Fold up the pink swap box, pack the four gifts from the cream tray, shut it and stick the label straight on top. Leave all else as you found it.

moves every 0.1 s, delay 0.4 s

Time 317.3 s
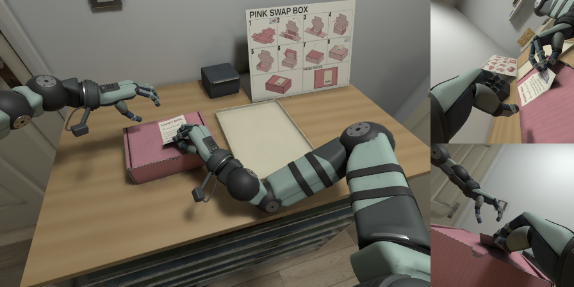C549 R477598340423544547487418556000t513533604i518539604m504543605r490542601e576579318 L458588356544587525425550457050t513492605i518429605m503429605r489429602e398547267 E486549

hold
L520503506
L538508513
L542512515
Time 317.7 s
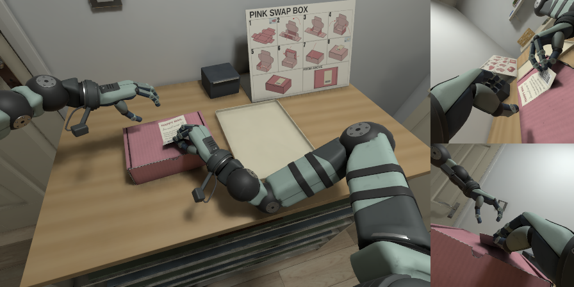C549 R477598340424544547487418556000t513533604i518539604m504543605r490541601e576579318 L458588356544587525425550457050t513492605i518429605m503429605r489429602e398547267 E486549

L535512512
L521512506500500500500
L509512502
L502512500
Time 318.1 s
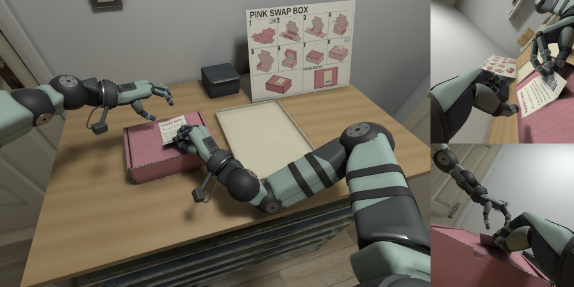C549 R477598340423544547487418556000t513533604i518539604m504543605r490541601e576579318 L469590360544587524425550457050t513492605i518429605m503429605r489429602e403548272 E486549

L500511498
Rt505523489i497478486m500497498 L500507498e498509502
hold
Lt500503500
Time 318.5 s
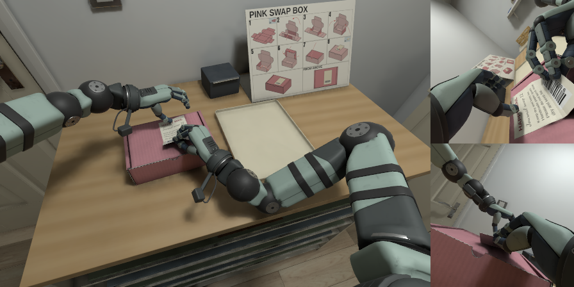C549 R477598340424544547487418556000t513533604i518539604m504543605r490541601e576579318 L476596363544587524425550457050t513492605i518429605m503429605r489429602e409551278 E486549

hold
Lt500504500
R502499501500498500500
R503499501500495500500 Lt500505500
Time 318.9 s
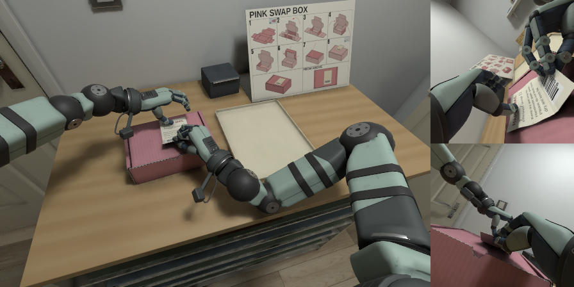C549 R477598340423544547487418556000t513533604i518539604m503542605r490540601e576579318 L476597363544587524425550457048t512489605i518429605m503429605r489429602e408553279 E486549

R505499502500494500500t504525488i497476485m500498499
R505500502500495500500 Lt500506500
R503500500500497500500
Rt504524489m500498500 Lt501506500
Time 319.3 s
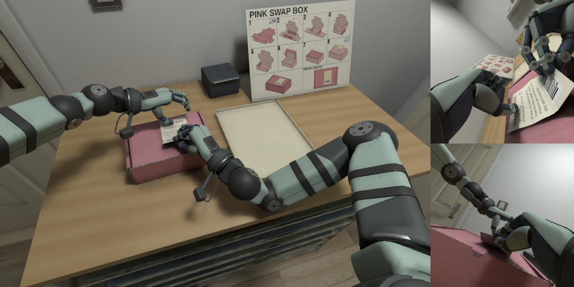C549 R478598340422544545486418555000t513533604i518539604m503542604r490540600e577578318 L476597363544587524425550457048t513490604i518429605m503429605r489429602e408553279 E486549

R500500499t504523489i497477486m500499500 Lt501507500
hold
Rt503518492i498483490r500498499 Lt501508500
Rt501506498i499494497r500499500
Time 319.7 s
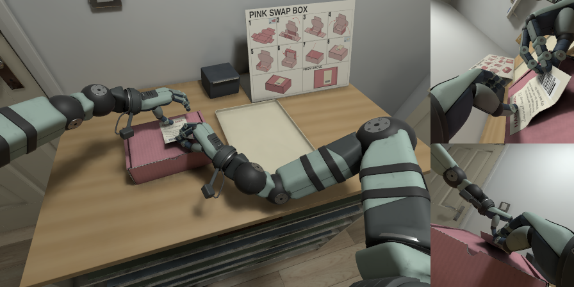C549 R479598341420544540483418555000t513532604i517539604m503542605r490540600e581574316 L476597363544587524425550457048t512490604i518429605m503429605r489429602e408553279 E486549

Rt500499500i500501500m500501500r500501500 Lt501508500
hold
Ri500501500m500502500r500501500 Lt501509500
Rt500499500r500502500
